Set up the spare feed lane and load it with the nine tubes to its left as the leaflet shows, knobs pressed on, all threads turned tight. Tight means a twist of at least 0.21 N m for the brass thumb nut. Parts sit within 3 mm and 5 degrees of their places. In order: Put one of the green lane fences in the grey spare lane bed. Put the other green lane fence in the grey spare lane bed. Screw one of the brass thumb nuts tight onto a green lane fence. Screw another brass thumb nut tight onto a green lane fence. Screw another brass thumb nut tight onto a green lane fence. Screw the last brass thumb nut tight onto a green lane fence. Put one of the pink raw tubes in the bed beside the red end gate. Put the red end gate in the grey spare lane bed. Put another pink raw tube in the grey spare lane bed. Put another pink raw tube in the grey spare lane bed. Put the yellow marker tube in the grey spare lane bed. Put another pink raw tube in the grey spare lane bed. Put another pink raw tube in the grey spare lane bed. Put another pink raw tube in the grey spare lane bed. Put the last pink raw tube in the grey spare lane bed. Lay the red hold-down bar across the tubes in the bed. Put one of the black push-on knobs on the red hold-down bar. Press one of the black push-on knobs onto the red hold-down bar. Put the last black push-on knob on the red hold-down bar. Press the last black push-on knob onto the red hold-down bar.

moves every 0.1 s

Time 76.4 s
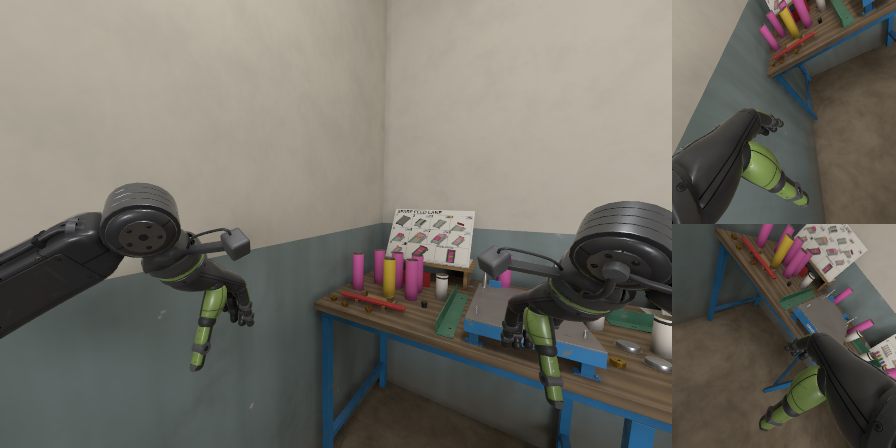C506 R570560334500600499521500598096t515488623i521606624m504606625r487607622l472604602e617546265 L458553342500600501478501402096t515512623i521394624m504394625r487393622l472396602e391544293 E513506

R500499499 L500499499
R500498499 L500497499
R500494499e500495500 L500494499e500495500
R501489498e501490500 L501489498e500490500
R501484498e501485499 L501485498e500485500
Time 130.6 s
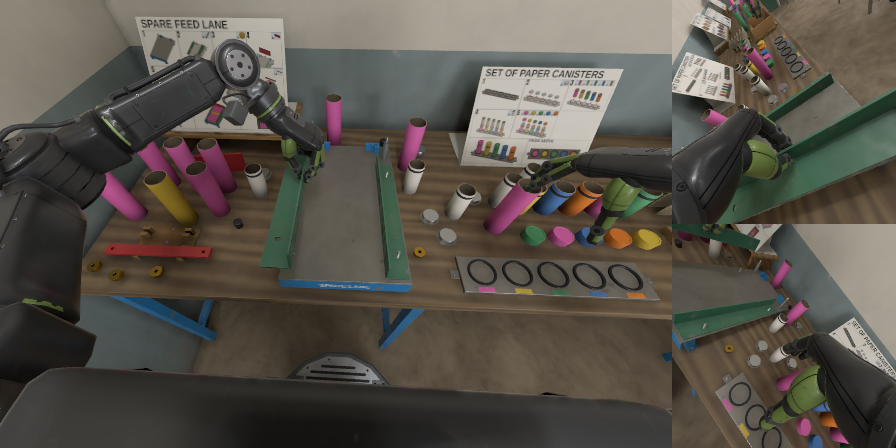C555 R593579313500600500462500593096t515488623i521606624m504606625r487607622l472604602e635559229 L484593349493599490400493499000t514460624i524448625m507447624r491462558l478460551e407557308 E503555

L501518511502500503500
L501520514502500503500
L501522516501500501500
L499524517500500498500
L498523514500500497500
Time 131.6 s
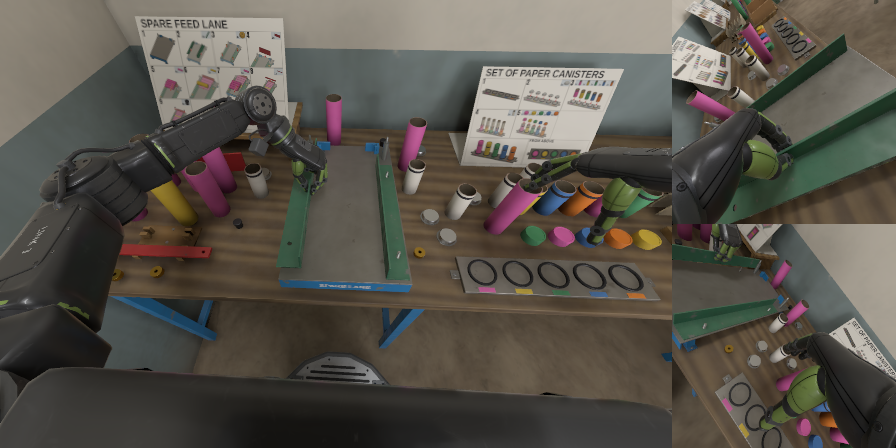C555 R593579313500600500462500593096t515488623i521606624m504606625r487607622l472604602e635559229 L485615360494599491400494498000t514460624i524448625m507447624r491462558l478460551e415567310 E503555

hold
hold
hold
L499498500
L499500500500500499500
L500502499499501499500
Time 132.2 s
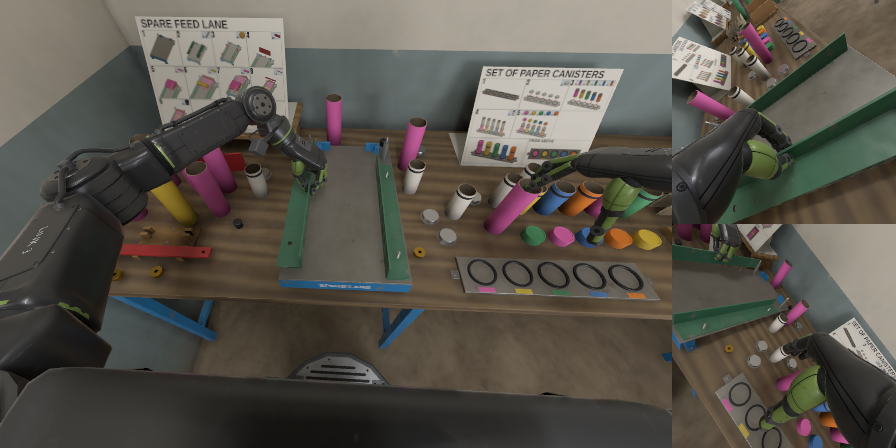C555 R593579313500600500462500593096t515488623i521606624m504606625r487607622l472604602e635559229 L485616360495599491400495498000t514460624i524448625m507447624r491462558l478460551e415568310 E503555

L500503499
L501503500e505500502
L501503500499500499500e505499503
L501503500
L500503499499501500500
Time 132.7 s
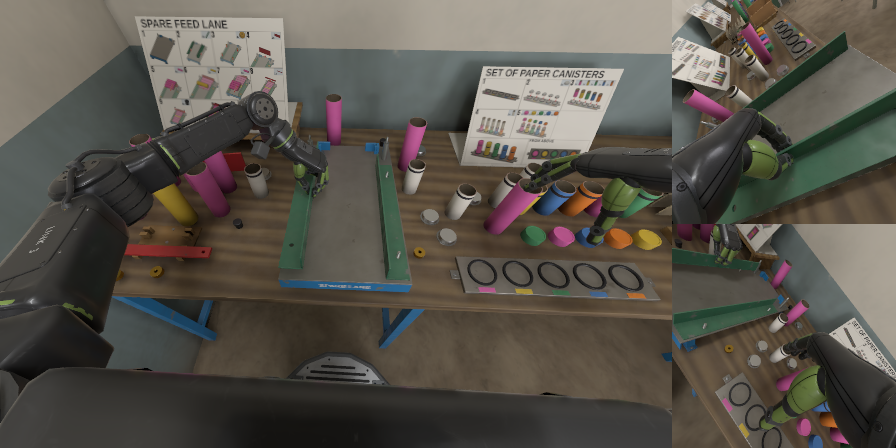C555 R593579313500600500462500593096t515488623i521606624m504606625r487607622l472604602e635559229 L486618361496599489400496499000t514460624i524448625m507447624r491462558l478460551e416568310 E503555

L500503499499501500500
L500503499
L500503499
L499503499
L499503499
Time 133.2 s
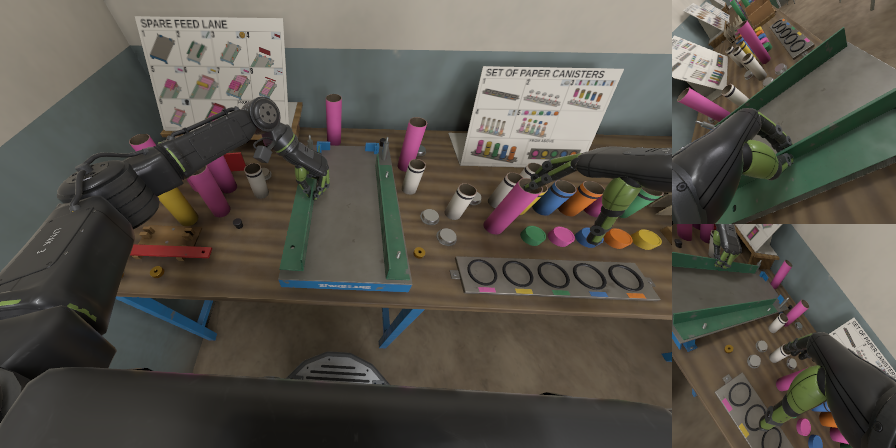C555 R593579313500600500462500593096t515488623i521606624m504606625r487607622l472604602e635559229 L486622361496599488400496500000t514460624i524448625m507447624r491462558l478460551e418570310 E503555

L499503499
L499503498
L499503498
L499503498
L499503498
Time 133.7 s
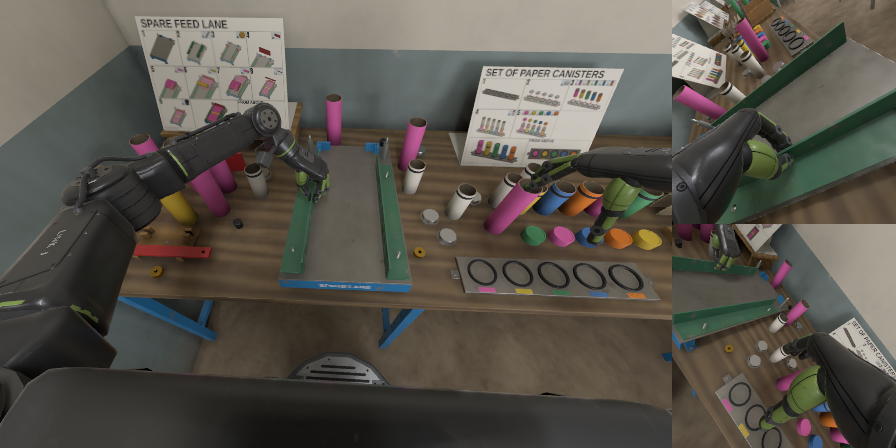C555 R593579313500600500462500593096t515488623i521606624m504606625r487607622l472604602e635559229 L486625361496599488400496500000t514460624i524448625m507447624r491462558l478460551e418571310 E503555

L499502499
L499502499
L500503498
L500503498
L499501499
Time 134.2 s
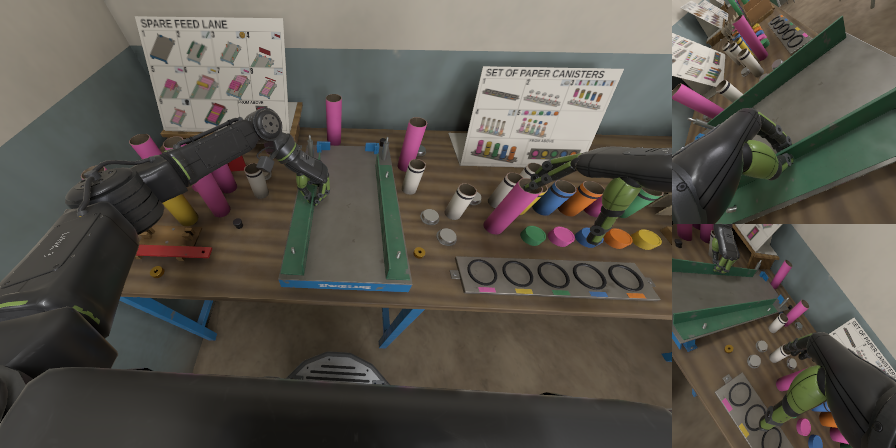C555 R593579313500600500462500593096t515488623i521606624m504606625r487607622l472604602e635559229 L486627361496599488400496500000t514460624i523448625m507447624r491462558l478460551e418573310 E503555

hold
hold
L499498499
hold
hold
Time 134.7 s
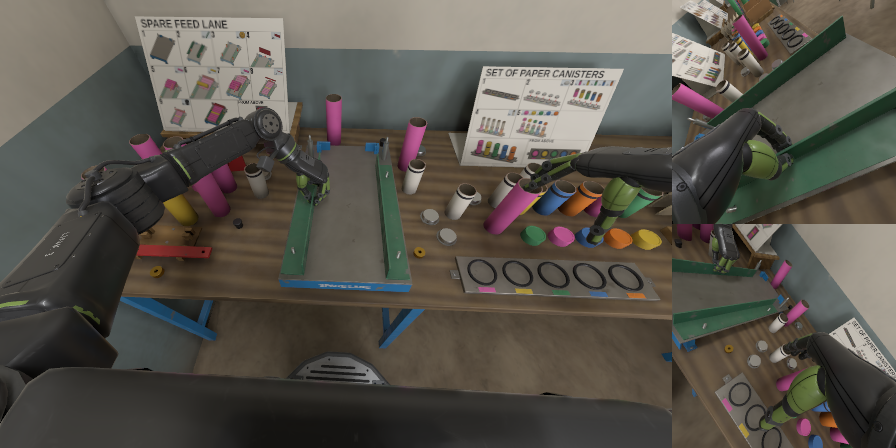C555 R593579313500600500462500593096t515488623i521606624m504606625r487607622l472604602e635559229 L486627361496599488400496500000t514460624i523448625m507447624r491462558l478460551e418573310 E503555

hold
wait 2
L499499499t503480492i497510495m499509495
Lt500499500i500501500m500501500
Lt500502500i500498500m500498500
Lt500503499i501496500m500496500
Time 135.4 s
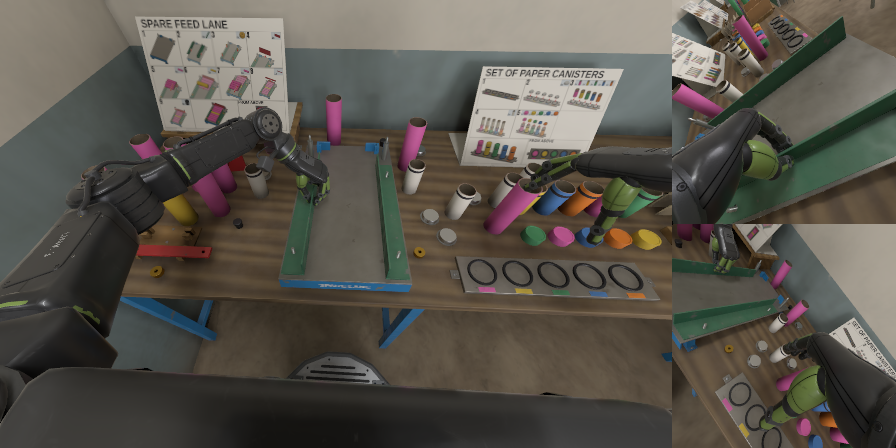C555 R593579313500600500462500593096t515488623i521606624m504606625r487607622l472604602e635559229 L486627361496599488400496500002t514463625i523447625m507446625r491462558l478460551e418573310 E503555

Lt501509499i501486501m500489500r500500502l500501502
Lt501523500i500481500m500478501r500500503l500500504
Li500478500m500479501r500498506l500501504
Lt500513500
Lt500504500i500493500r500499502l500500502
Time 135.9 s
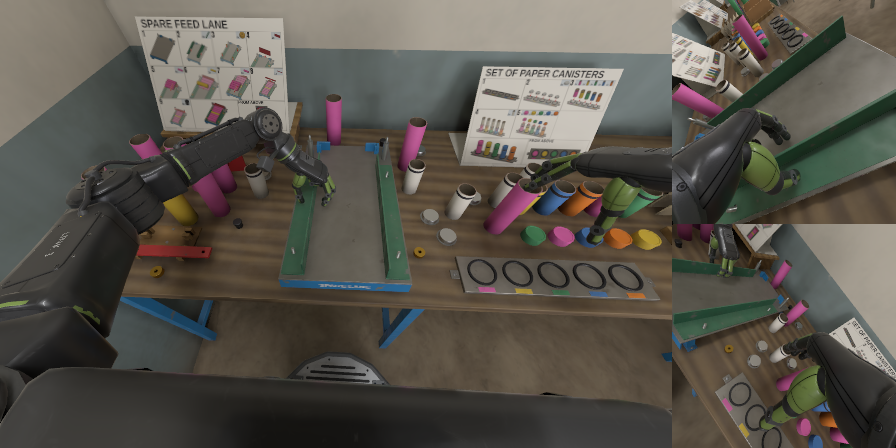C555 R593579313500600500462500593096t515488623i521606624m504606625r487607622l472604602e635559229 L486627361496599488400496500048t515485624i524422626m507422625r491461564l478461556e418573310 E503555

Lr499499501
Lr499499501l501500502
hold
Lt500499500r500500501l500500502
Lr500500501l500500502
L499492499
L499479501
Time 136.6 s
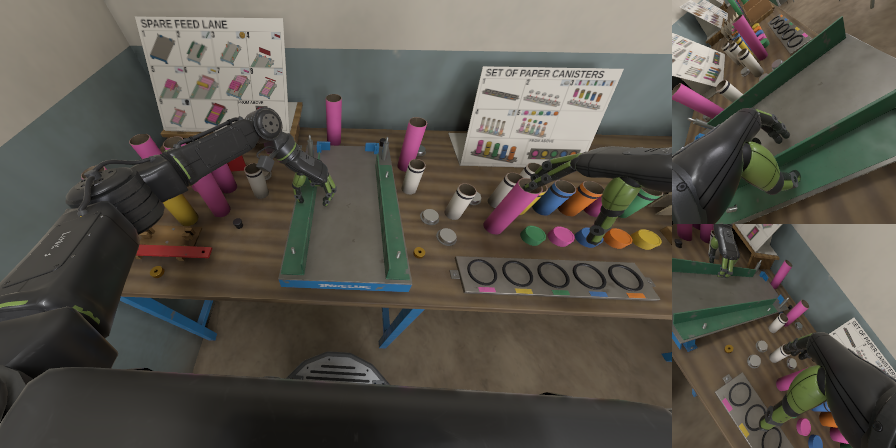C555 R593579313500600500462500593096t515488623i521606624m504606625r487607622l472604602e635559229 L486626361496599488400496500050t515486624i524421625m507421625r490460566l479461559e418572310 E503555

L499471502500499499500
L498471501500497500500
L498479501500497500500
hold
hold
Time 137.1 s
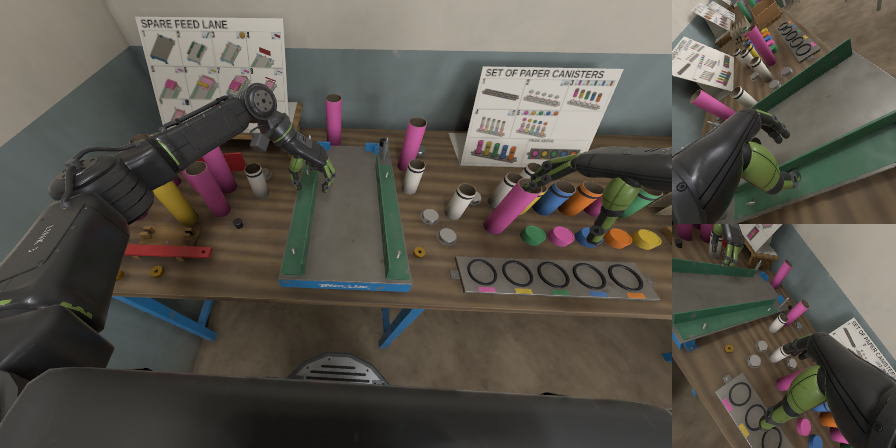C555 R593579313500600500462500593096t515488623i521606624m504606625r487607622l472604602e635559229 L486615362497599488400497497050t515486624i524421625m507421625r490460566l479461559e417568311 E503555

L499499499
hold
Lt500501500i499499500
Lt500506501i498492501m499509497
Lt500516501i495483501m498526480
Lt500522499i494479499m499532462
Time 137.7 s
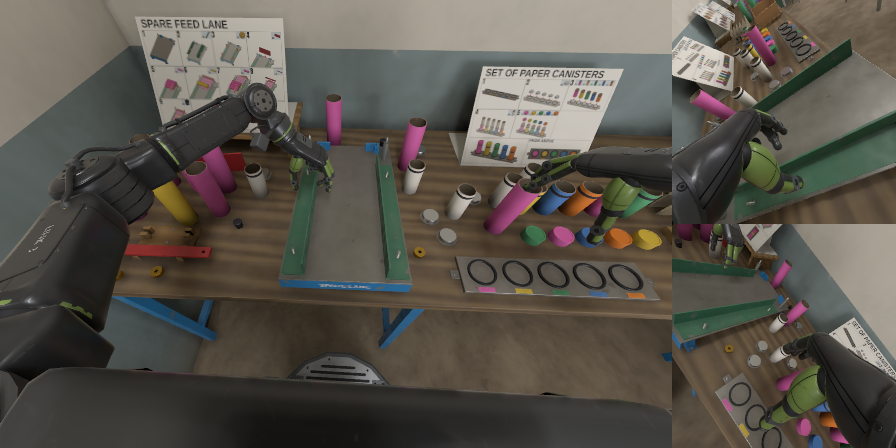C555 R593579313500600500462500593096t515488623i521606624m504606625r487607622l472604602e635559229 L486614362497599488400497497056t515493625i521411627m505434618r490460566l479461559e417568311 E503555

Lt500519498i494483497m501522459
Lm501508472
Lm501501489
Lm500501496
hold
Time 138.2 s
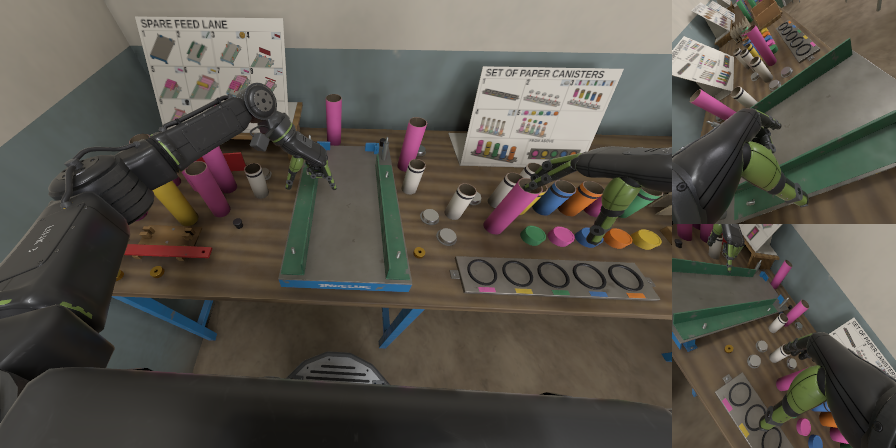C555 R593579313500600500462500593096t515488623i521606624m504606625r487607622l472604602e635559229 L486614362497599488400497497071t515512623i515395624m506456575r490460566l479461559e417568311 E503555

L493499495500497500500t500484501i499512501
L483498489500492500500m500500499
L472496483501488500500t500487500i500513500
L463495478501484500500t500488500i500512500e453493473
L457495476501482501500t500492500i500512500
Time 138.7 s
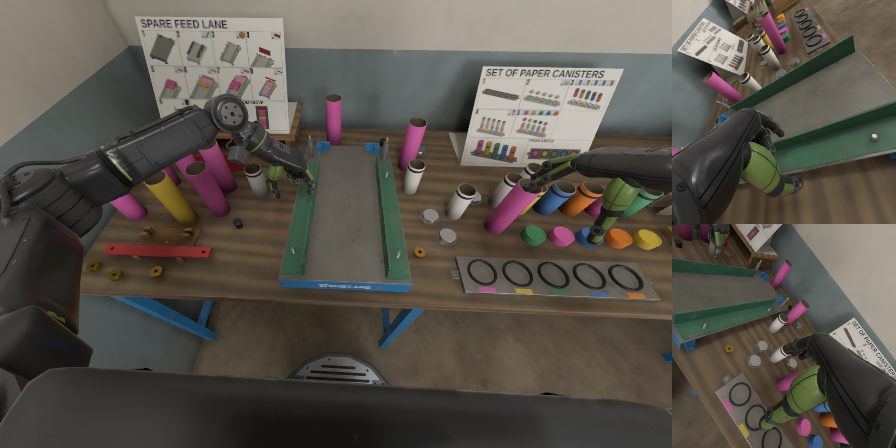C555 R592579313500600500462500593096t515488623i521606624m504606625r487607622l472604602e635559229 L473613354499599489403496476040t515491624i515415625m506457574r490460566l479461560e401566303 E503555

L455495477501481501500t500493500i500506500
L456496478500481500500t500499500
L456496479500481500500t501491500i501508500m500500499r500500499l500500499
L456496481501482500500t500498500i500502500m500499500r501500500l500501500
L456496482501482501500t501492499i501509499m500500499r500500499l500500499
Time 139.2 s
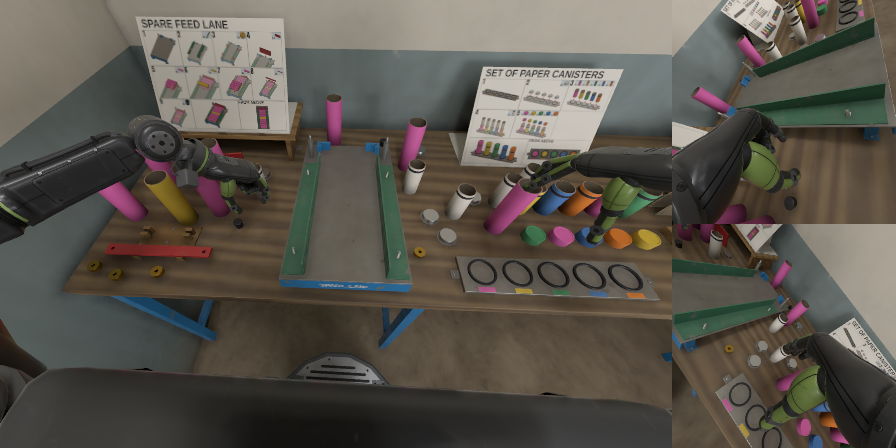C555 R593579313500600500462500593096t515488623i521606624m504606625r487607622l472604602e635559229 L449611344502600491418496443029t515483624i515423625m506456574r490460566l478461559e380562281 E503555

L457496483500481501500t500503500i500497500m500500501r500500501l501500501
L459496485500481501500t500503500
L460496487501482501500
L461496487501482501500
L461497487501481501500
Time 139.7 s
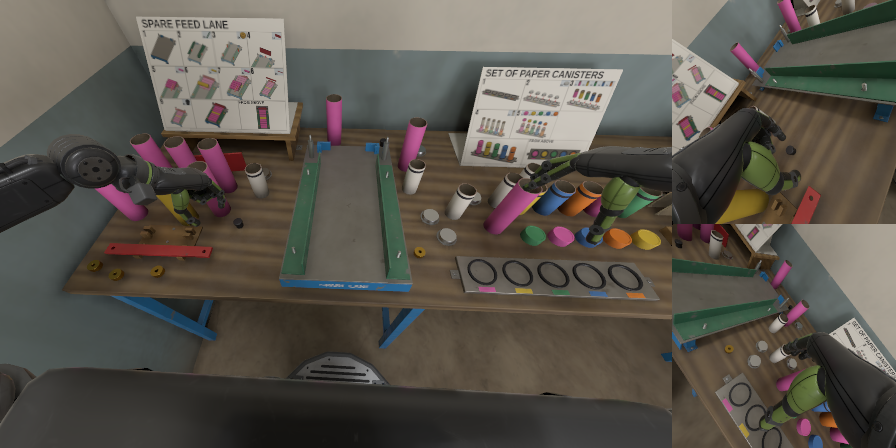C554 R593579314500600500462500593096t515488623i521606624m504606625r487607622l472604602e635559230 L429610337503600493440496420032t515485624i515421625m506456575r490460567l479461560e370555259 E503555

L462497488501481501500
L462498488500482501500
L462498488500481501500
L462499488501481501500
L462499489501482501500
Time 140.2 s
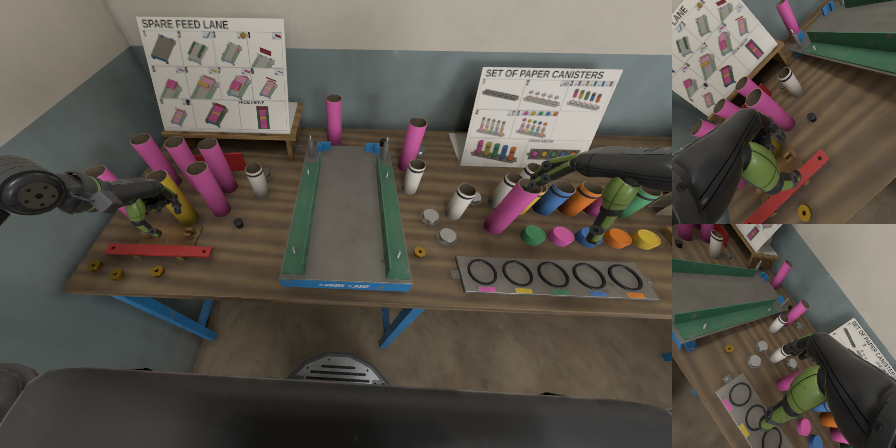C554 R593579314500600500462500593096t515488623i521606624m504606625r487607622l472604602e635559230 L406610330504600496476497403032t515485624i515420625m506456575r490460567l479461560e367548242 E503555

L462500489501482501500e500492475
L462501488500481501500
L462501488500481501500
L462503487500481502500
L462504487501481502500
